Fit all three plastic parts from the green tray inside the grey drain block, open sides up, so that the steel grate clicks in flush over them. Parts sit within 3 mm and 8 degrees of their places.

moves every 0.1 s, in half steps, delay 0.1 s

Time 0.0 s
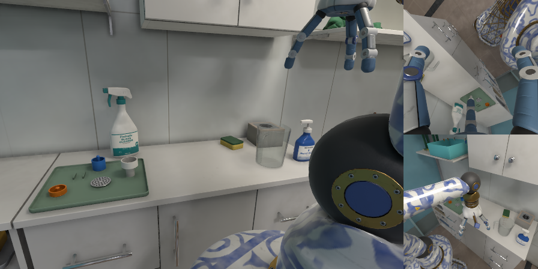C519 R568501363500600500421500438142t500418647i571541647m429541647e564444283

hold
B503498496
B510491487
B520482475
B529473463
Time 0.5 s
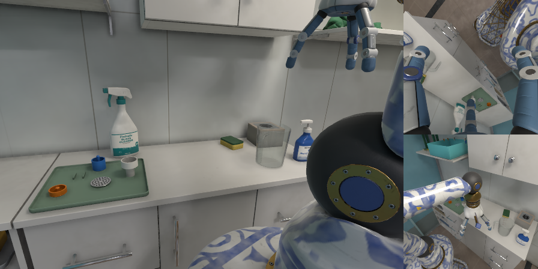C519 R569500366500600500420500440142t500418647i571541647m429541647e564444284

B536466452
B542461445
B544458442
B544458442
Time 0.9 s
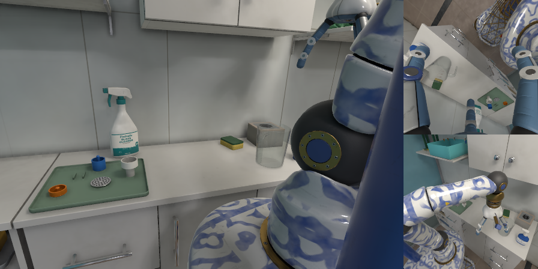C519 R583501384500600500412500452142t500418647i571541647m429541647e566444302

B541460445
B537465451
B530472461
B521481472
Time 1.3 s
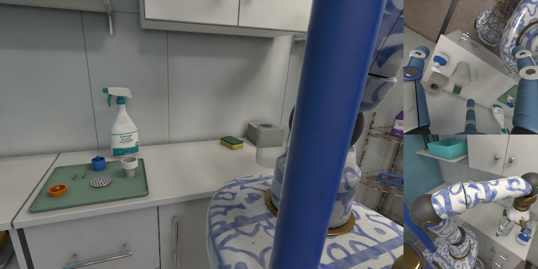C519 R602501401500600500406500466142t500418647i571541647m429541647e572444323

B511490485
hold
hold
hold
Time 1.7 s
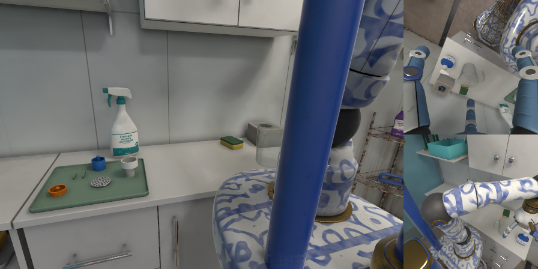C519 R606501404500600500405500469142t500418647i571541647m429541647e575444330

hold
hold
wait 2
R500510500e500510500
R500526500e500526500
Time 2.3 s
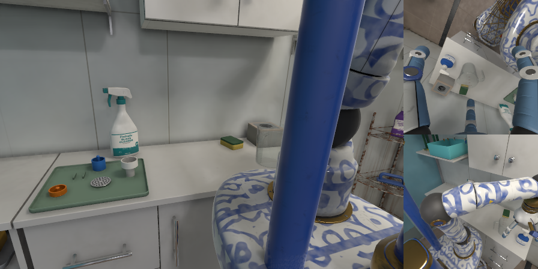C519 R606501404500600500405500469142t500418647i571541647m429541647e575444330

R500542500e500540500
R500552500e500544500
R500554500e500544500
R500546500e502542499
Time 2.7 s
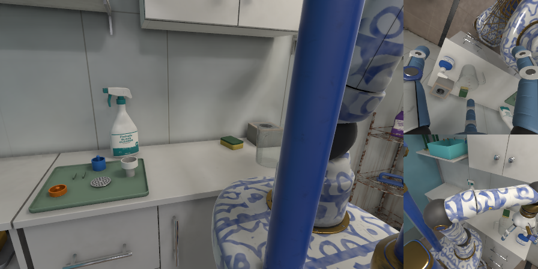C519 R606509404500600500405500469142t500418647i571541647m429541647e575451330

R500538500e500542500
R500538500e500542500
R500538500e500542500
R500530500e500542500
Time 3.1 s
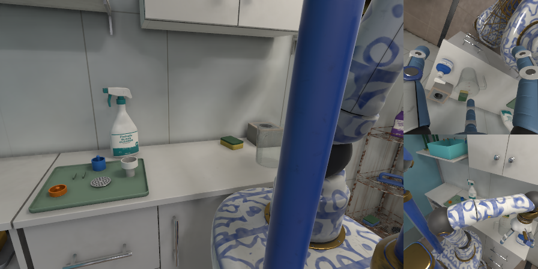C519 R606518404500600500405500469142t500418647i571541647m429541647e575460330

R500514500e498526501
Re498510501
hold
hold
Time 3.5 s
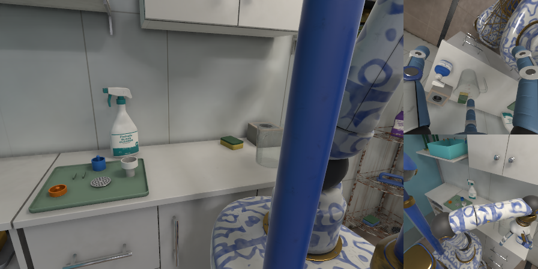C519 R606522404500600500405500469142t500418647i571541647m429541647e575465330

R483506502t500505500i495497500m505497500
R463510503t500511500i491495500m509495500
R439516505t500511500i490494500m510494500
R419522507t500509499i491495499m509495499
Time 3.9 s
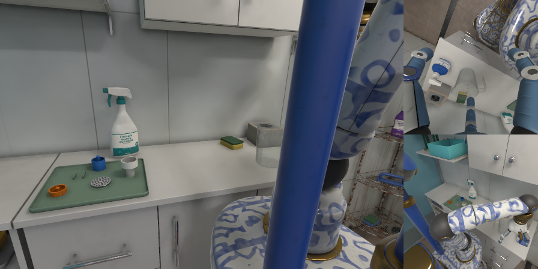C519 R601523405500600500405500469131t500426647i563537647m437537647e575466329

R400528507t500507500i491495500m509495500
R393530507t500505500i490494500m510494500
R389530509t500506500i490494500m510494500
R389530509t500507500i490494500m510494500
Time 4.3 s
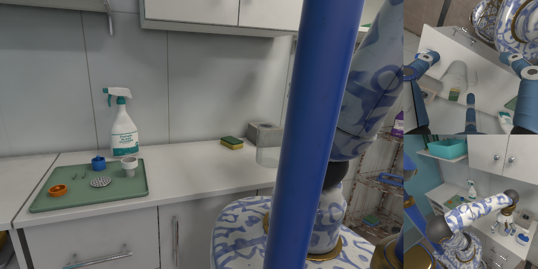C519 R581529406501600500405501469107t500436647i552530647m448530647e575466325

R389532509t500508500i490494500m510494500
R389532509t500508500i490494500m510494500
R387532510t500508500i490494500m510494500
R386530508t500509500i489494500m511494500
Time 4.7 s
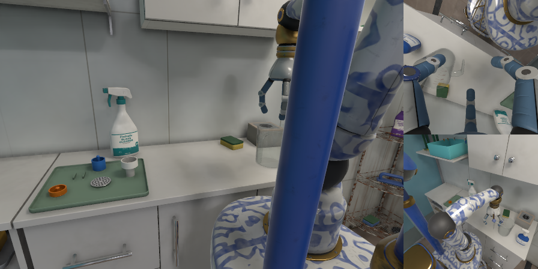C519 R558535408501600500405501469081t500445647i540523647m460523647e573465328

R386530508t500509500i489494500m511494500
R387530510t500511500i489494500m511494500
R387530510t500512500i489494500m511494500
R386528508t500512500i489494500m511494500
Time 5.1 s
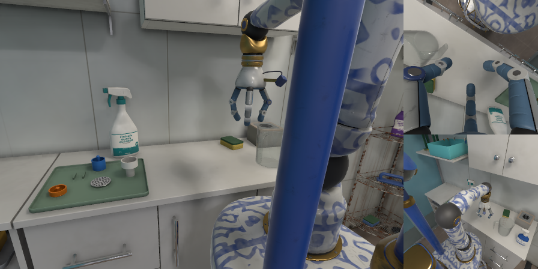C519 R535542410501600500405501469053t500458647i527516647m473516647e568463336

R386526508t500512500i489493500m511493500
R386526511t500513500i495497500m505497500
R386524511t500513500i495497500m505497500
R384524510t500512500
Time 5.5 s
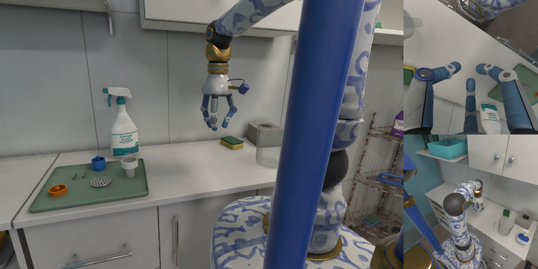C519 R511547412501600500405501469027t500474647i517510647m483509647e559462348

R386522508t500506497i489494495m511494495
R384520510t500502499i499499499m501499499
R384520510500500503500t500502500
R384520510
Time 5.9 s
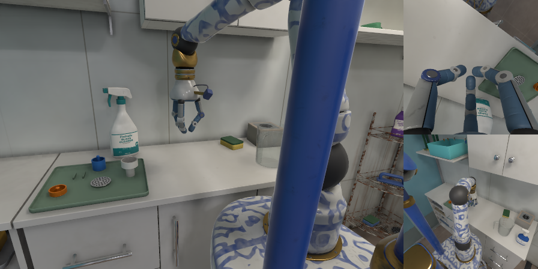C519 R487552413501600500405501469012t500482645i511506645m489506645e546464360

R384518510
R384516512
R383514511
R383514511
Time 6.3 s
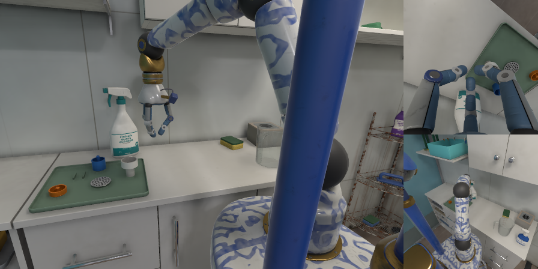C519 R464555415501600500405501469015t500484646i514507646m486507646e530470371

R384514510
R383516511
R383516511
R386518511
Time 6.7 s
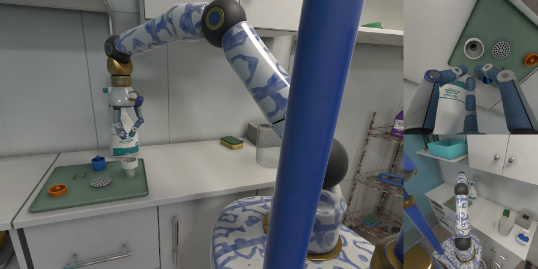C519 R440558417501600500405501469015t500484646i514507646m486507646e513482379

R397532509
R414546508
R441548505
R467538505
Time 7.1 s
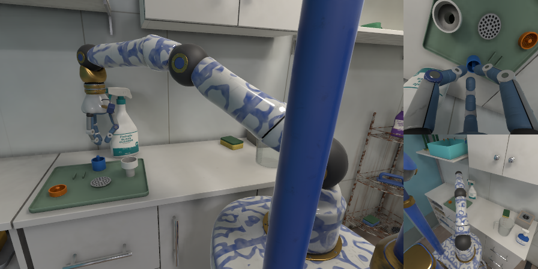C519 R420565419501600500405501469015t500484646i514507646m486508646e494504383

R486520502
R496508501
hold
hold
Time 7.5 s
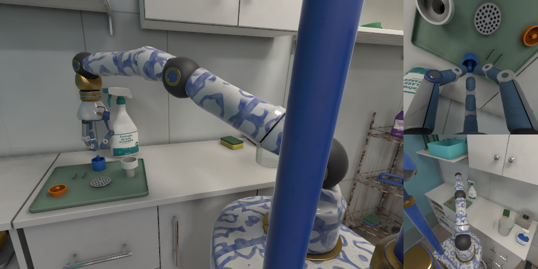C519 R418569419500600500405500469015t500484646i514507646m486508646e490511384

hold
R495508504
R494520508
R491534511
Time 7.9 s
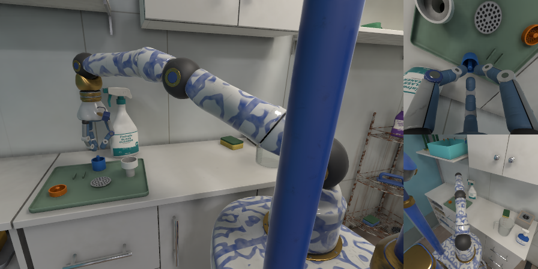C519 R417570420500600500405500469015t500484646i514507646m486508646e490512384

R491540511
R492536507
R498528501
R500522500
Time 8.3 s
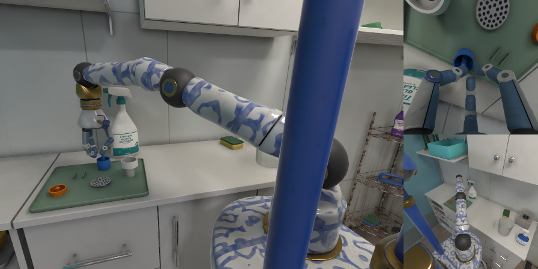C519 R416577421500600500405500469013t500487645i514507646m486508646e488517385

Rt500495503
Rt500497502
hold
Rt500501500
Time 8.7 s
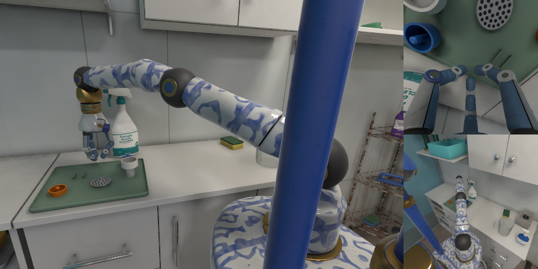C519 R416579421500600500405500469016t500483647i514507646m486507646e488517385

hold
R500488500
R500472500
R500458500
R502454499
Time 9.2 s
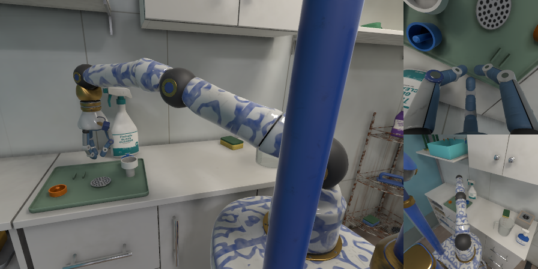C519 R415577421500600500405500469015t500484647i514507646m486507646e488517385

R502464499
hold
hold
hold
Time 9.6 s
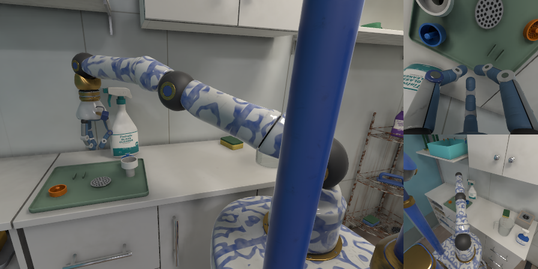C519 R416570421500600500405500469015t500484647i514507646m486507646e487519385

R514500504500506500500
R529502506500514500500
R554502511498518501500
R570504514500518500500
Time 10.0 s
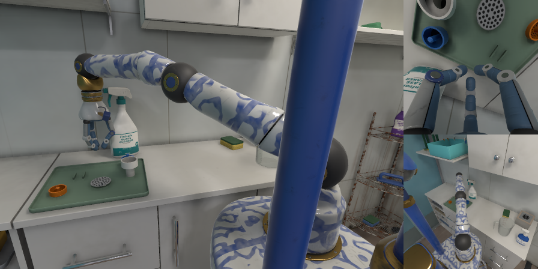C519 R418570422500600500404500474015t500484647i514507646m486508646e491512385

R581504515500520500500e560410490
R580506513500520500500
R563506512500518500500
R545504509499516498500
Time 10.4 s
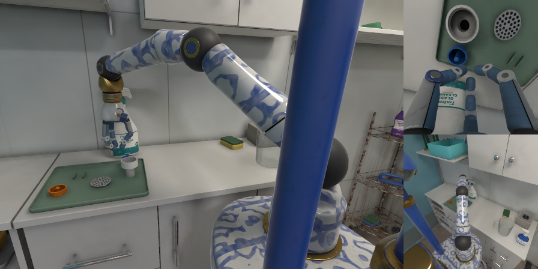C519 R433571425499600500401499487015t500484647i514507646m486508646e503494384

R521502503499510498500
R508500501
hold
hold
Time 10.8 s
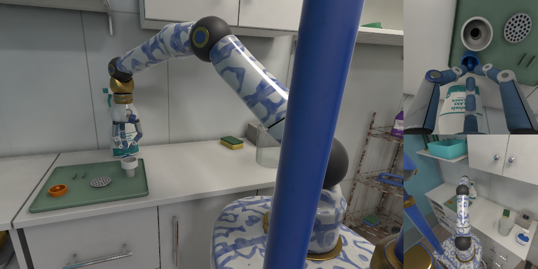C519 R439572426500600500400500495015t500484647i514507646m486507646e506490384

R500514500
R500528500
R498536501
R500532500
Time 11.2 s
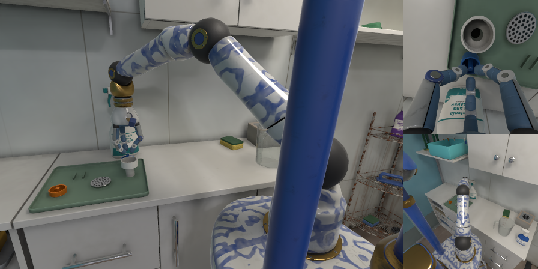C519 R439576426500600500400500495015t500484647i514507646m486507646e506491384

R500520500
hold
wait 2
Rt500505500i496498501m504498501
hold
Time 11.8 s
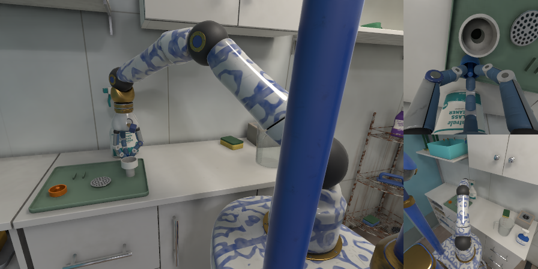C519 R439579426500600500400500495015t500484647i514507646m486507646e505492385

Rt500505500i495498500m505498500
Rt500505500i494497500m506497500
Rt500502499i497498498m503498498
Rt500504497i494496496m506496496
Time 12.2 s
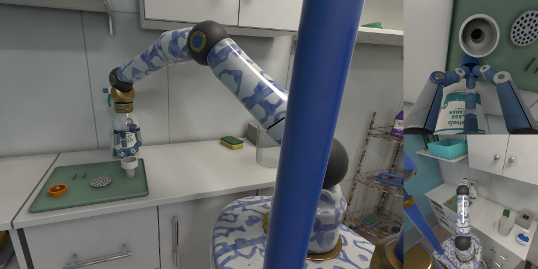C519 R439579426500600500400500495007t500489647i510506648m490506648e505492385

R501492502
R504476502m506497497
R514454504i495497497
R529434512
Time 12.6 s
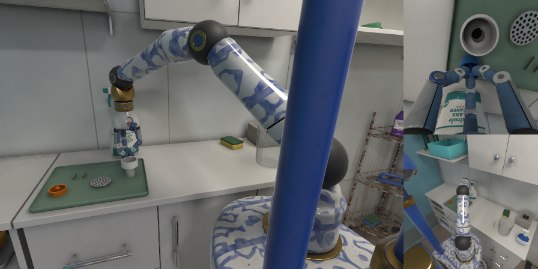C519 R440577426500600500400500495006t500489646i510505647m490505647e506491384

R552430521
R576440530
R594458536
R602474542
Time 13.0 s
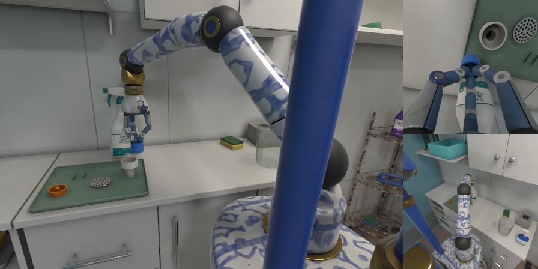C519 R450564430499600500400499495006t500489646i510505647m490505647e514484383

R603488549
R599496557
R594500564
R591502567
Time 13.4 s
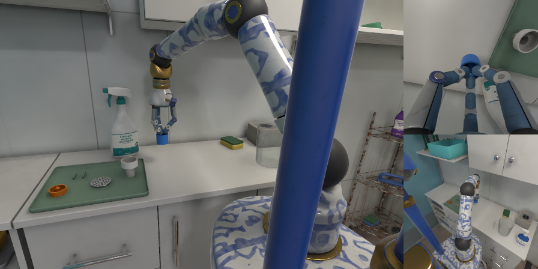C519 R471561440499600500400499495006t500489646i510505647m490505647e526477384

R590502568
R590502568
R590502568
R588502569
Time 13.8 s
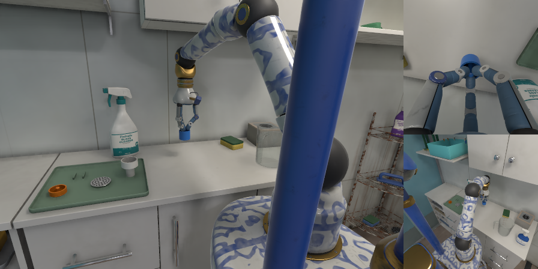C519 R490561454499600499400499495006t500489646i510505647m490505647e533477389

R591502569
R593500568
R594496564e523514527
R595494561
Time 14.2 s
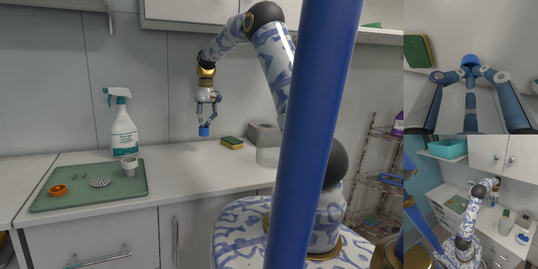C519 R509562469500600499400500495006t500489646i510505647m490505647e539480396

R598492559
R599488554
R600484549
R602480545
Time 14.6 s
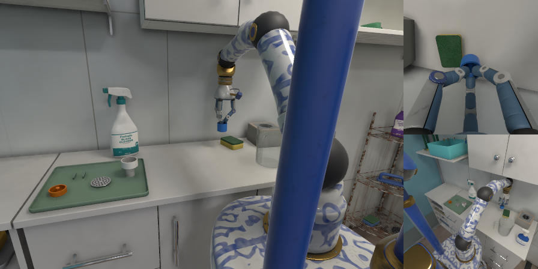C519 R529560481500600499400500495006t500489646i510505647m490505647e545483403

R605480539
R603480538
R606486538
R608492537
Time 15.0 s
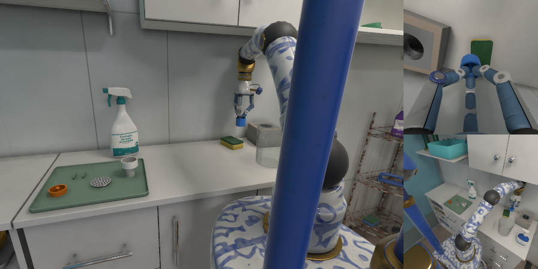C519 R550556489500600499400500495006t500489646i510505647m490505647e553488409

R604498535
R598500532503500500500
R580500526
R558500519
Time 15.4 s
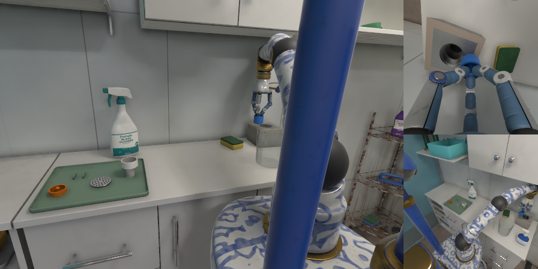C519 R572555497499600499400499495006t500489646i510505647m490505647e563497416

R534500513
hold
hold
hold
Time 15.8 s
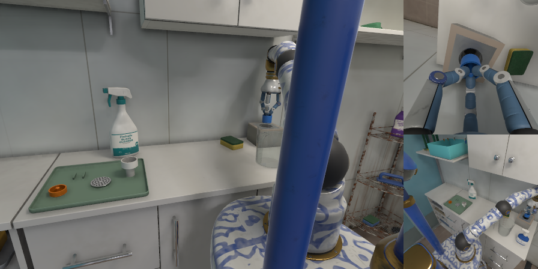C519 R580555500499600500400499495006t500489646i510505647m490505647e568503420

hold
R500512500
R500524500501500502500
R498536501
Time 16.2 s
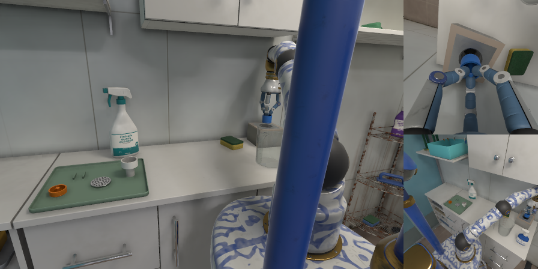C519 R580556500500600500400500495006t500489646i510505647m490505647e568503420

R500542500501500502500
R500542500501500502500
R500536500
R500528500
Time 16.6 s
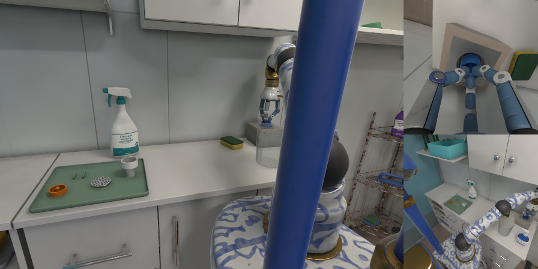C519 R580564500498600501400498495006t500489646i510505647m490505647e568502419

R500526500
R500522500
R500520500
R500512500
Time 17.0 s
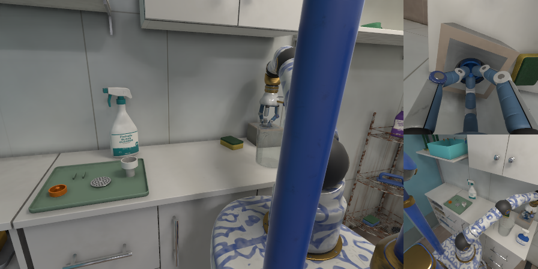C519 R580570500498600501400498495006t500489646i510505647m490505647e568502419

hold
hold
hold
Rt500502499i497499499m503498498
R500498500t500499500i499500500m501500500
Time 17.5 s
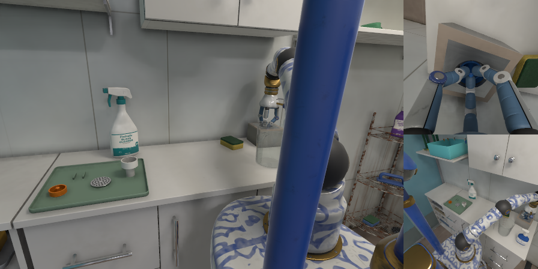C519 R580572500498600501400498495006t500489646i510505647m490505647e568502419

Ri501500500m499501500
Rt500499500i502501500m499501500
Rt500498500m498501500
Rt500497500i502502500m497501500
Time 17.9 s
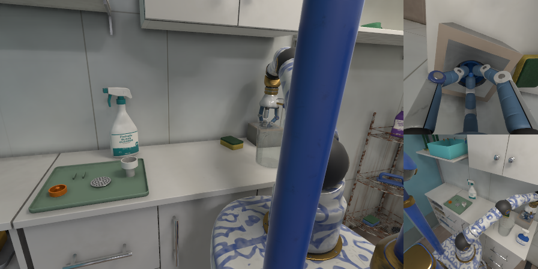C519 R580571500498600501400498495009t500488647i511506647m489506647e568502419

Rt500492500i507504500m493504500
Rt500487500i511507500m489507500
Rt500486500i516509500m486509500
Rt500487500i517510500m485509500
